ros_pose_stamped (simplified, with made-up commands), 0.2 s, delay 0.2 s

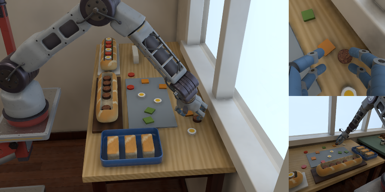R 943 -24 48, 29 49 -82, 86 -50 0, 47, tips 18 -32 146, 18 31 146, -18 31 147, -18 -31 147. Base. Camera 651 -1032 779, 8 84 -54, 100 -9 0
pose: {position: {x: 0.9427, y: -0.0239, z: 0.0483}, orientation: {x: -0.827, y: -0.475, z: -0.261, w: 0.147}}
gripper: {position: 0.0470}
thumb: {thumb_x: 0.0184, thumb_y: -0.0316, thumb_z: 0.1464}
index: {index_x: 0.0184, index_y: 0.0314, index_z: 0.1464}
middle: {middle_x: -0.0184, middle_y: 0.0314, middle_z: 0.1467}
ring: {ring_x: -0.0184, ring_y: -0.0312, ring_z: 0.1465}
base: {forward: 0.0000, left: 0.0000, turn_left: 0.000}

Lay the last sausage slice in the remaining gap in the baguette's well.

pose: {position: {x: 0.9445, y: -0.0235, z: 0.0512}, orientation: {x: -0.841, y: -0.453, z: -0.261, w: 0.138}}
gripper: {position: 0.0471}
thumb: {thumb_x: 0.0184, thumb_y: -0.0317, thumb_z: 0.1464}
index: {index_x: 0.0184, index_y: 0.0315, index_z: 0.1464}
middle: {middle_x: -0.0184, middle_y: 0.0315, middle_z: 0.1467}
ring: {ring_x: -0.0184, ring_y: -0.0319, ring_z: 0.1465}
